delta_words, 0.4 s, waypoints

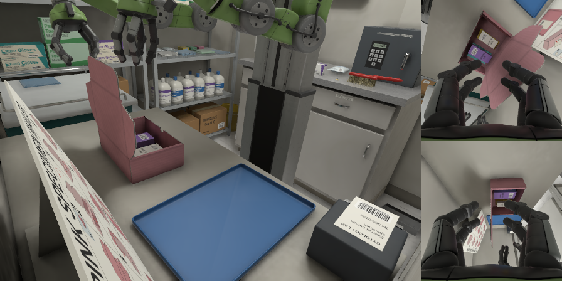R -371 150 766, 30 88 -38, 78 0 62, 44, tips 18 -30 146, 18 30 146, -18 30 147, -18 -31 146. L -174 115 640, -10 99 -10, -31 -13 -94, 36, tips 18 26 147, 18 -26 147, -18 -26 147, -18 26 147. Base. Camera 1279, 2 46 89, 100 -5 0

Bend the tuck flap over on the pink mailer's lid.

R right 0 close 1t500500500i500500500m500500500r500500500 L left 32 up 29 near 9 tipnear 3 cw 21 open 1t500500500i500500500m500500500r500500500 B500500500
